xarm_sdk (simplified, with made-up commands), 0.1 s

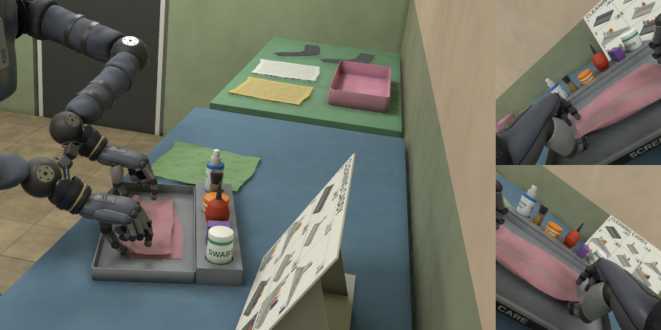R 578 -306 30, 33 15 -93, 90 25 36, 20, tips 15 22 124, 15 72 125, 7 43 74, -10 40 66, -22 39 58. L 522 -100 29, 36 4 -93, -90 -24 -36, 21, tips 15 -22 124, 15 -72 125, 6 -44 73, -10 -41 64, -22 -39 59. Base. Camera 942 -1391 669, -13 92 -37, 98 18 9
right.set_servo_cartesian([578.0, -305.8, 29.6, 158.8, -2.8, 106.5])
right.set_gripper_position(180)
right.move_thumb(15.1, 22.2, 124.4)
right.move_index(15.1, 71.7, 125.4)
right.move_middle(6.5, 43.4, 74.1)
right.move_ring(-10.1, 40.4, 65.7)
right.move_little(-21.9, 39.3, 58.2)
left.set_servo_cartesian([522.1, -99.7, 29.0, -159.2, -2.7, -76.0])
left.set_gripper_position(186)
left.move_thumb(15.2, -22.1, 124.3)
left.move_index(15.3, -71.8, 125.2)
left.move_middle(6.4, -44.4, 72.7)
left.move_ring(-9.8, -41.0, 64.2)
left.move_little(-21.5, -38.7, 59.1)
base.move(0.0, 0.0, 0.0)

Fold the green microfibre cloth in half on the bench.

right.set_servo_cartesian([576.2, -306.3, 41.1, 160.6, -2.8, 106.4])
right.set_gripper_position(179)
right.move_thumb(14.8, 22.1, 124.5)
right.move_index(15.0, 71.5, 125.4)
right.move_middle(6.4, 43.4, 73.8)
right.move_ring(-10.2, 40.4, 66.0)
right.move_little(-20.7, 39.2, 59.5)
left.set_servo_cartesian([520.4, -100.1, 41.7, -161.0, -2.7, -75.9])
left.set_gripper_position(188)
left.move_thumb(15.4, -22.2, 124.4)
left.move_index(15.0, -72.5, 125.1)
left.move_middle(6.4, -43.4, 73.5)
left.move_ring(-9.8, -41.0, 65.6)
left.move_little(-21.4, -39.1, 58.8)
